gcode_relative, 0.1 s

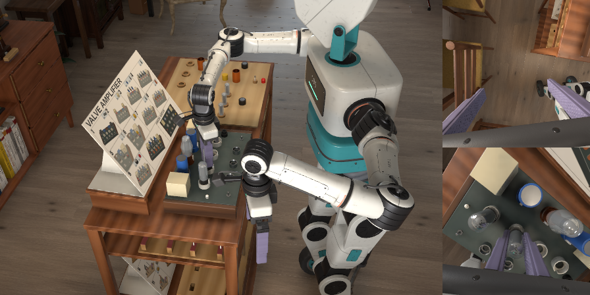R 482 -13 107, 0 0 -100, 22 -98 0, 27. L 400 441 248, 0 0 -100, 0 -100 0, 128. Base. Camera 546 1246 1233, -7 -76 -65, -99 12 -4

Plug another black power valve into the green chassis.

T1 G91 G1 X-0.6 Y0.6 Z-0.9 A0.1 B0.2 C0.0 S37.9
